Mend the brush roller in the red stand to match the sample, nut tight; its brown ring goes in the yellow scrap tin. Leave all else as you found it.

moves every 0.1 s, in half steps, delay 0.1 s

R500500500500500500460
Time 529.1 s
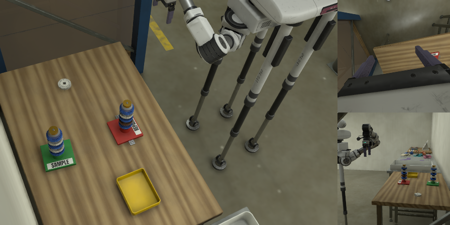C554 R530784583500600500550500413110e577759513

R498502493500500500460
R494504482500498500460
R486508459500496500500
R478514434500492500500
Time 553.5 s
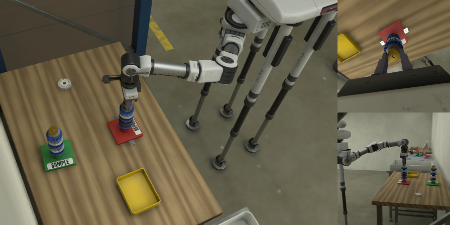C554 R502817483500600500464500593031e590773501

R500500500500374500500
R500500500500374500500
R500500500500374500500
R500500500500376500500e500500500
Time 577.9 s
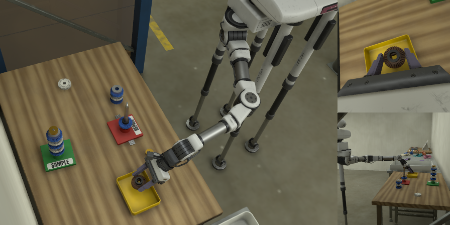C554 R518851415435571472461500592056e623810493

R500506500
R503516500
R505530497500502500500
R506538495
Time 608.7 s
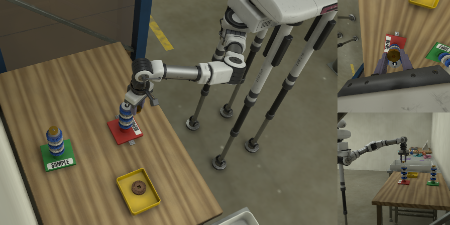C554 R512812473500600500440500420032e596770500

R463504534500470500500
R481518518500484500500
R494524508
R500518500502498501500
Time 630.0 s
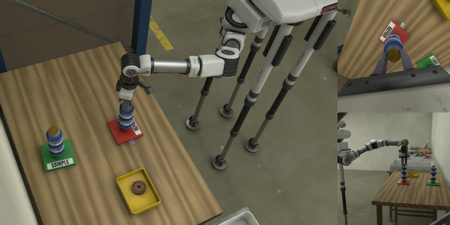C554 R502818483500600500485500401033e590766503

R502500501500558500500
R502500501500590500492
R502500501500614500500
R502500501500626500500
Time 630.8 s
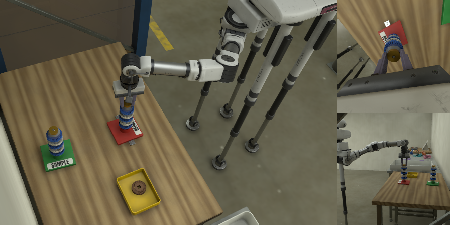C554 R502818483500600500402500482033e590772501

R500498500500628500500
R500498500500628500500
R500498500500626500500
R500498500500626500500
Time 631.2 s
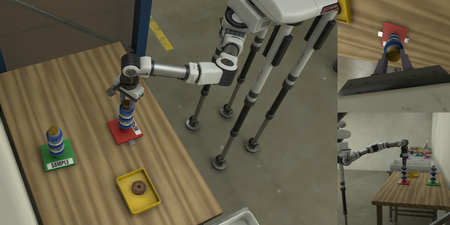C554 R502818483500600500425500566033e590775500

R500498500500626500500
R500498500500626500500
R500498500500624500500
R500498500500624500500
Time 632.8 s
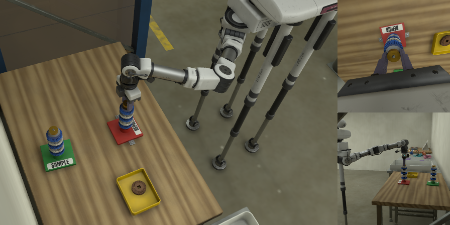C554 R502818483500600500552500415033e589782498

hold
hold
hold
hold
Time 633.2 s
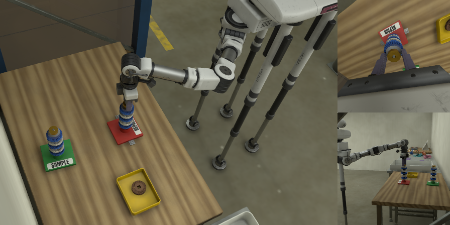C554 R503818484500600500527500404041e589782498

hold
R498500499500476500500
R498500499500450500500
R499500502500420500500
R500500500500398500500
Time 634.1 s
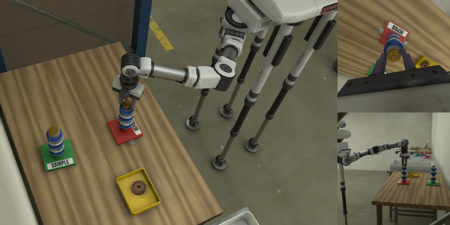C554 R502818484500600500597500474041e589780499

R500500500500382500500
R500500500500382500500
R500500500500384500500
R500500500500384500500
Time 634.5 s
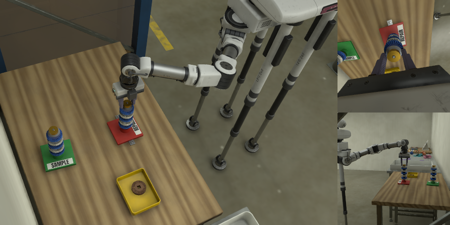C554 R502818484500600500584500555041e589778499

R500500500500384500500
R500500500500384500500
R500500500500384500500
R500500500499384502500
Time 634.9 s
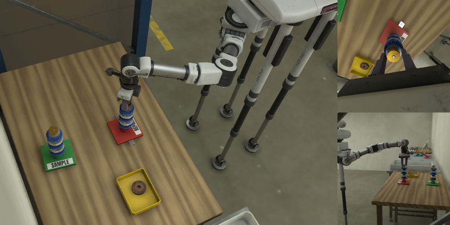C554 R502818484500600500516500599041e589775500

R500500500499384502500
R500500500500386500479
R500500500500406500500
R500500500500432500500
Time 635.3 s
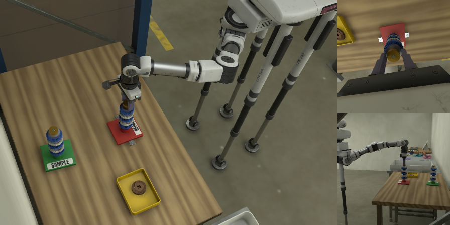C554 R502818483500600500440500580041e590772501

R500500500500464500500
R500500500500492500500
R500500500500522500500
R500500500500548500500
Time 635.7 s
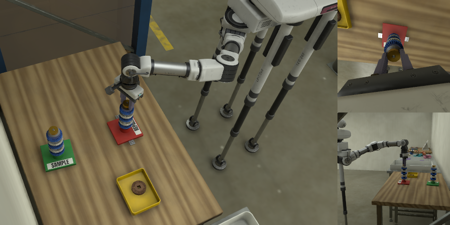C554 R502818484500600500425500566032e590771501

R500500500500576500500
R500500500500596500500
R499500502500604500500
R499500502500606500500
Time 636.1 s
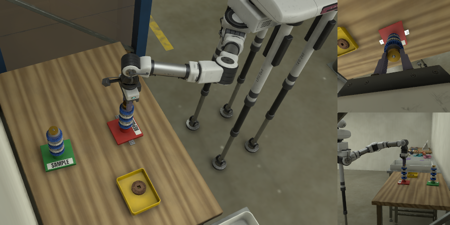C554 R502818483500600500472500596032e590773500

R499500502500606500500
R499500502500606500500
R499500502500606500500
R499500502500608500500
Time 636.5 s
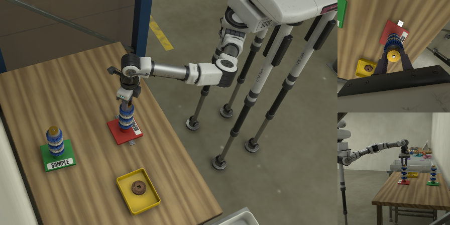C554 R502818483500600500546500589032e590776500

R499500502500608500500
R499500502500606500500
R499500502500606500500
R499500502500604500500
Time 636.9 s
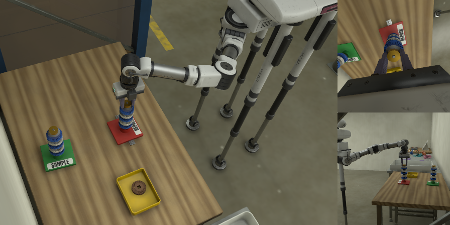C554 R502818483500600500594500533032e589778499

R499500502500592500500
R499500502500578500500
R500500500500570500500
R500500500500568500500
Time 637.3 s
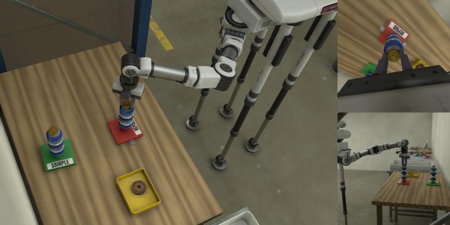C554 R502818484500600500596500471031e589780499

R500500500500570500500
R500500500500566500500
R500500500500542500500
R499500502500520500500
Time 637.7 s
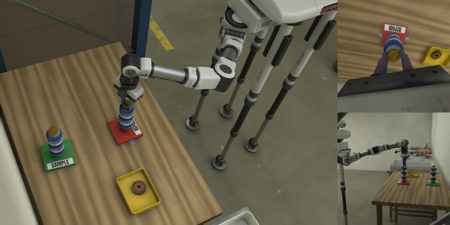C554 R502818483500600500574500433032e589781498

hold
hold
R500500500500504500518
hold
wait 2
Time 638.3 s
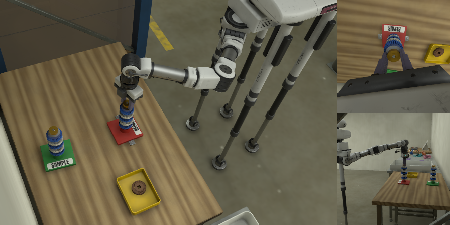C554 R502818484500600500572500431032e589781498

hold
hold
R500494500500500500520
R500482500
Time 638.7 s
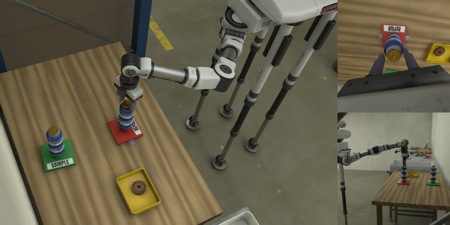C554 R502818484500600500571500430050e589781498

R502462501
R505440504
R518428516
R537430531
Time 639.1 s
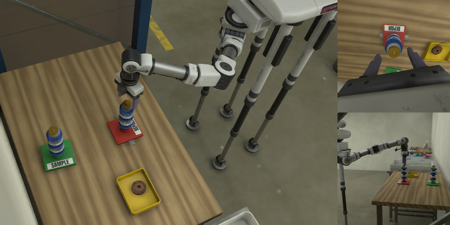C554 R502813484500600500571500430070e588778500

R556442546
R567454557
R570464563
R566472559
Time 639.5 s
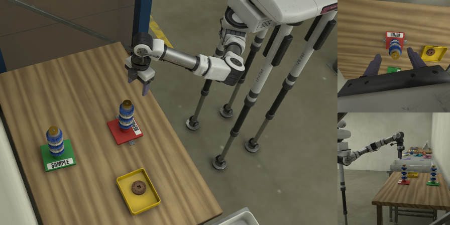C554 R511800491500600500571500430070e597771499

R553478549
R535486533
R519492518
hold
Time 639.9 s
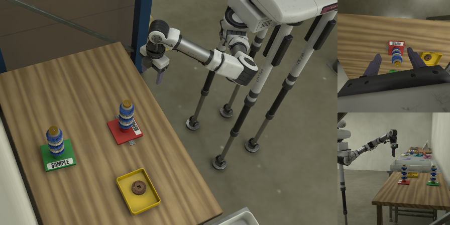C554 R524794503499600499571500430070e607769499

R502500501
hold
hold
R500500500
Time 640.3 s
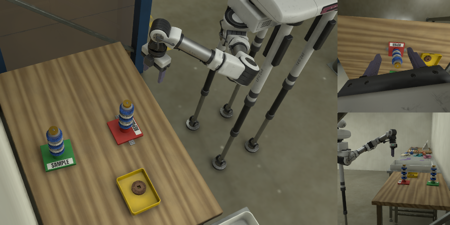C554 R525793503500600500571500430070e608769499

hold
hold
hold
hold
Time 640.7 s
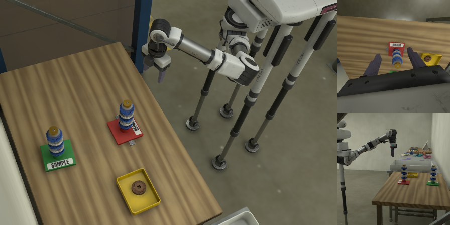C554 R525793503500600500571500430070e608769499

hold
hold
hold
hold
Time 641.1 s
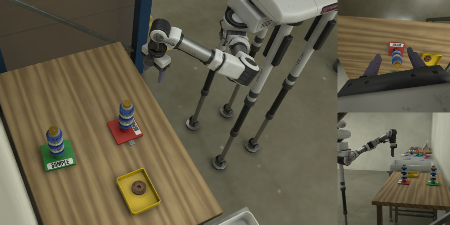C554 R525793503500600500571500430070e608769499

done
